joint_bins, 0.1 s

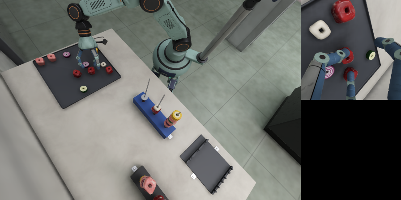R joints 66 31 83 48 78 -84, 358 -417 61, 45 36 -82, 89 -8 45, 69, tips 0 -11 146, 50 29 147, -50 29 147. Torso joints 63. Base. Camera 773 -45 743, -44 0 -90, -32 93 16

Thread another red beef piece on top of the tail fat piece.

127 130 129 129 125 126 124 128 128 128 128 128 128 128 128 128 128 128 128 128
